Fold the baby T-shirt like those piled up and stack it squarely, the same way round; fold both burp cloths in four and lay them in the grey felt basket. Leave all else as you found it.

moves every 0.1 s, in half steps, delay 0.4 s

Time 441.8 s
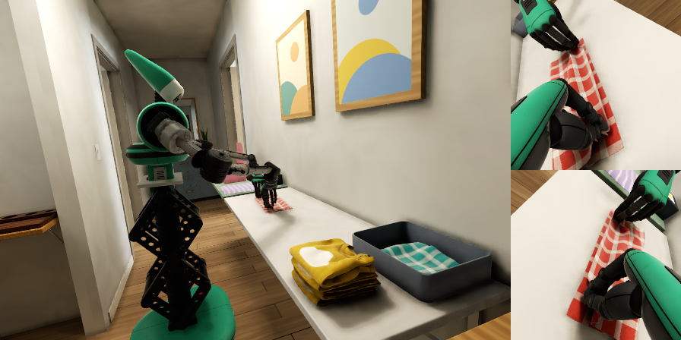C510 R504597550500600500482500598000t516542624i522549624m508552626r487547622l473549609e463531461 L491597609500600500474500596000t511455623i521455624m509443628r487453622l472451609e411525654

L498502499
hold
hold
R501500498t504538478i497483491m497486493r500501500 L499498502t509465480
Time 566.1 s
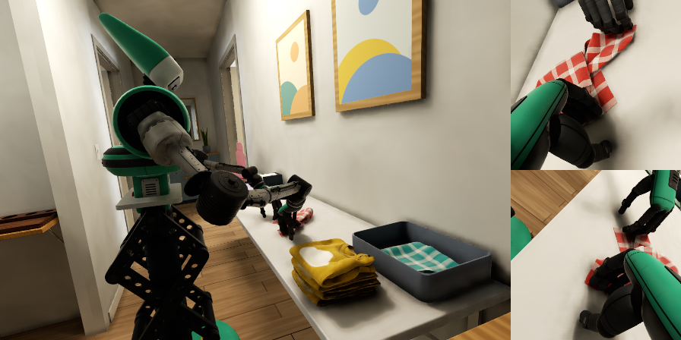C510 R520600467502600497469504595038t515520624i521573626m504573625r488574622l472576610e479538383 L506600519497600502416496555038t515480624i521426626m504427626r487426622l473425609e418536576

R495504490 L487504525501518503500
R496504488 L487504527502520501500m500500499
R496504488i500500499 L487504525502520501500i500501500
R496504488 L489502526501522503500
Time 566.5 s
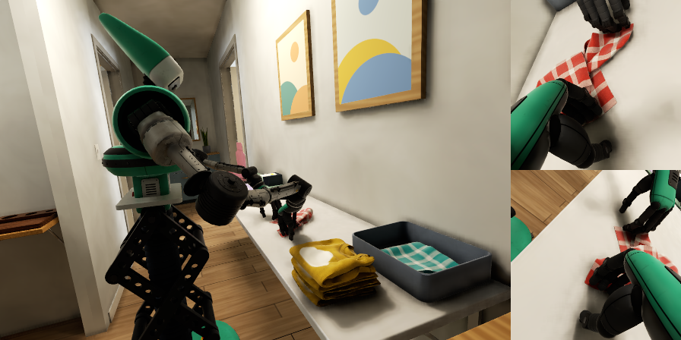C510 R520600467502600497469504595038t515520624i521573626m504573625r488574622l472576610e479538382 L505600521498600502419497559038t515480624i521426626m504427626r487426622l473425609e417535577

R496504488 L489502528501522503500i501501500
R496502488i499500500 L487504527500520500500
R496502488 L487504527500520500500
R497504489 L487504527502522501500
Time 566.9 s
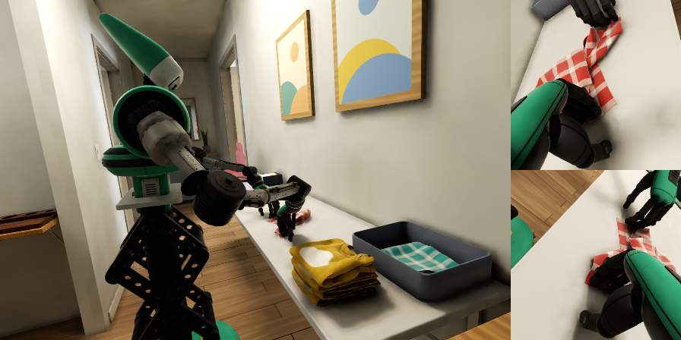C510 R519600464502600496469504595038t515520624i521573625m504573625r488574622l472576610e478537380 L502601526498600503429496570038t515480624i520427625m504427625r487426622l473425609e415532580

R497504489i500500501m500501500 L489504528502522501500i500500501m500500501
R496504488 L487504527501520503500
R496504488 L487504527501520503500
R496504488i501499500 L489504522502518501500
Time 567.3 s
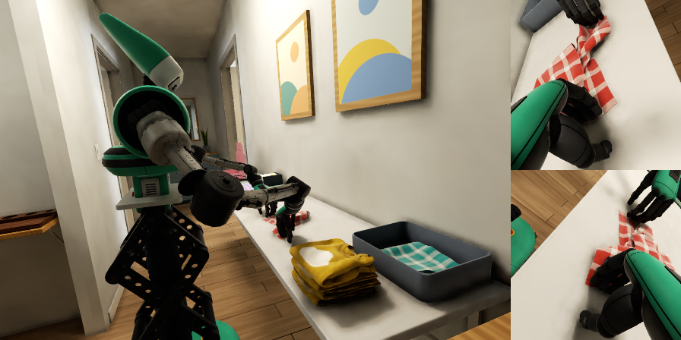C510 R518600462502600496469504595038t515520624i520574625m504573625r488574622l472576610e477537378 L500601532498600503441497581038t515480624i521427625m504427625r487426622l473425609e414529582

L492504516502512501500m501501500
R499506496 L496504511
hold
R499504497 Li500502499
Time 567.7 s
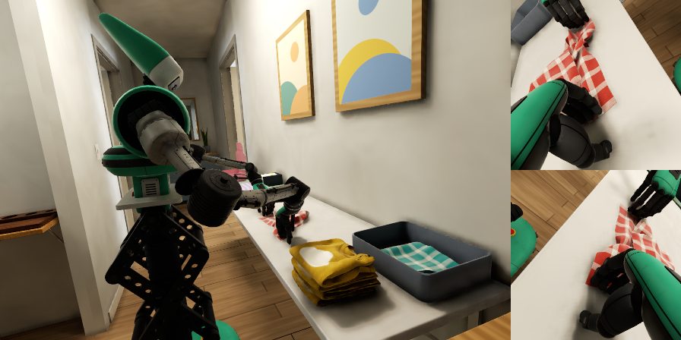C510 R518600460502600497469504595039t515520624i520574626m504574625r488574622l472576610e476536376 L497600537499600503454497589039t515480624i521426626m504426626r487426622l473425609e413528583

hold
hold
Lm499499500
hold
R499496497 L500494500i499499500
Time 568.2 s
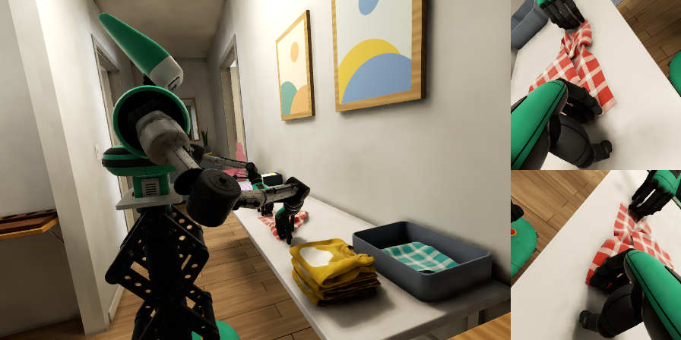C510 R517600460502600497469504595038t515520624i521573625m504574625r488574622l472576610e476536376 L496600538499600503457497590038t515480624i521427626m504427626r487426622l473425609e413528583

R501484498499498502500 L500482500500500500500
R499474502503494503500 L499474496498500499500
R497474508503492503500 L499474489496500499500i500499501
R493482515503488503500 L498482480496498499500
R491492522504486501500 L496492473496498499500i501500500
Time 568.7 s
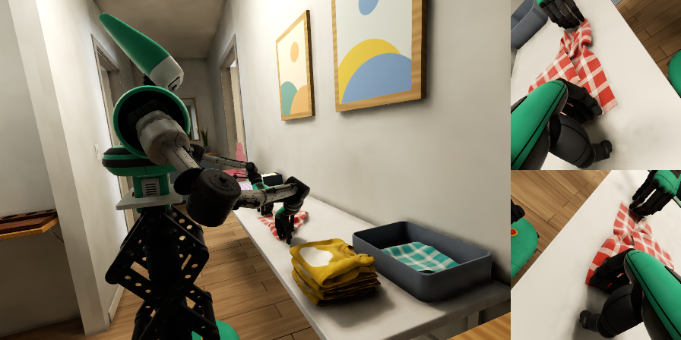C510 R517600459501600496469504595038t515520624i521573625m504574625r488574622l472576610e476536375 L496600538499600504457496590038t515480624i521428625m504426625r487426622l473425609e413528583

R489498526504484501500 L496500467
R488500530502486501500 L495500463
R488506523502490501500 L497504470498500499500
R493514515 L498512480
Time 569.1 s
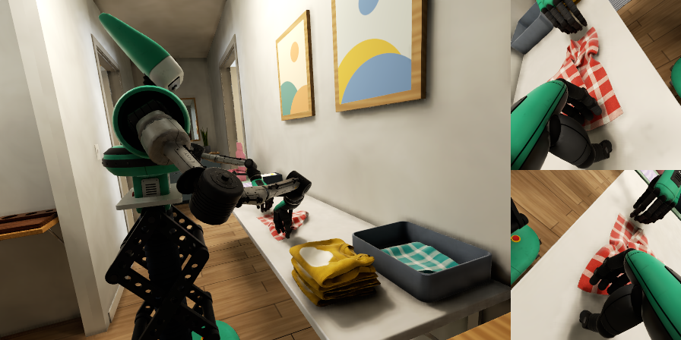C510 R516595462500600499462501592038t515520624i521573625m504574625r488574622l472576610e477535376 L496595535500600501456499590039t515480624i520426626m504426625r487426622l473425609e412526584

R496518507 L499520489
R499520504 L499522496
R500516500 L501514498
hold
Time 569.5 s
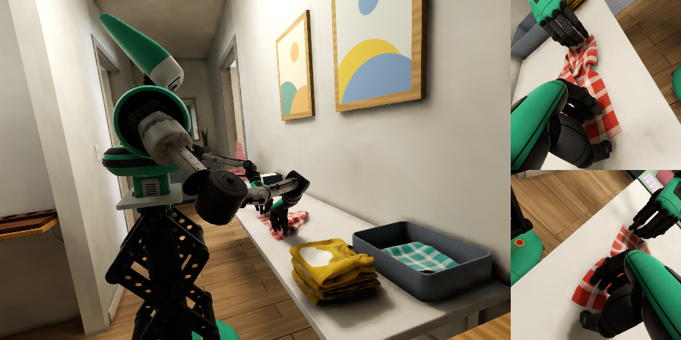C510 R514596467499600501454499589038t515520624i521573625m504574625r488574622l472576610e479537381 L495596528500600500456500590038t515480624i521427625m504426625r487426622l473425609e413528583

hold
R497500501 L498502499
R495502503
R494502504 L497504497
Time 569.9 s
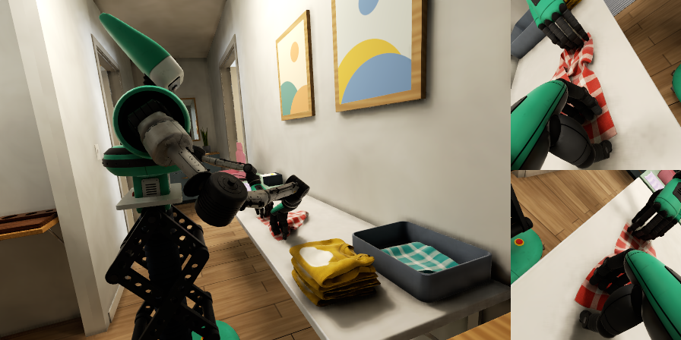C510 R514600468499600501454499589038t515520624i521573625m504574625r488574622l472576610e479539382 L495600527500600500456500590038t515480624i521427625m504426625r487426622l473425609e413530582

R494502504500498500500 L497502497498500499500
hold
L500500500
hold
hold
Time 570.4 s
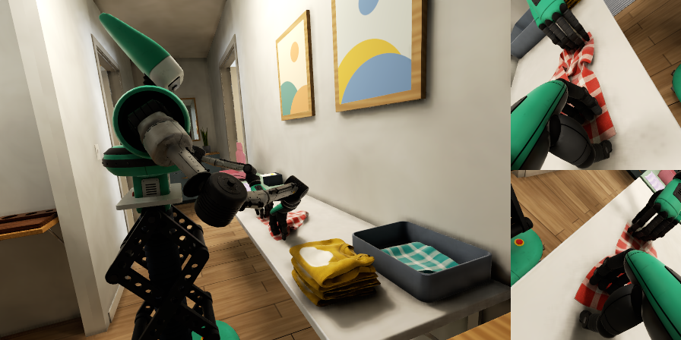C510 R513600468499600501454499589038t515520624i521573625m504574625r488574622l472576610e478539382 L495600527500600500456500590038t515480624i521427625m504426625r487426622l473425609e413530582

hold
R500502500 L500502500
R500506500 L500506500
R497508501 L500508500
R498508499 L499508502
Ri500501500 Lm501500500
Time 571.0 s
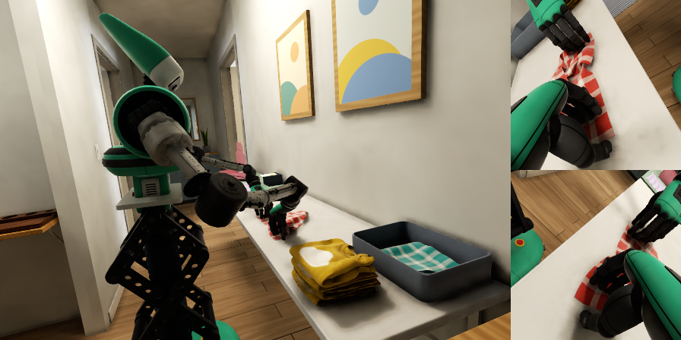C510 R512600469499600501453499588038t515520624i521573625m504574625r488574622l472576610e478539383 L495600527500600499456501590038t515480624i521427625m504426625r487426622l473425609e413530582

R501508498i500502500m500499500 Lt500500501
hold
hold
Ri500502501
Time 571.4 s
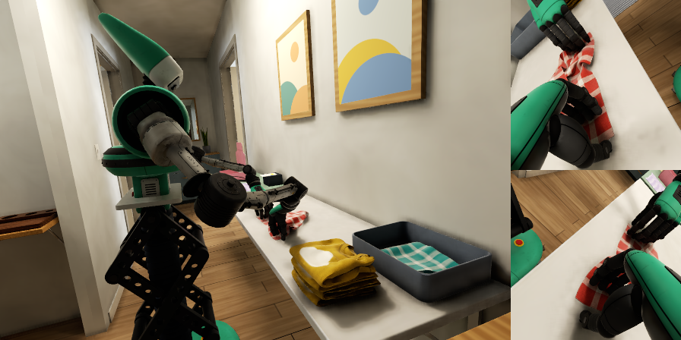C510 R512601469499600501453498588038t515520624i521572625m504574625r488574622l472576610e478539383 L495601527501600499456501590038t515480624i521427625m504427625r487426622l473425609e413530582

Rm500500501 L498508499502500501500i499499501
Ri500503501
hold
L499508502
hold
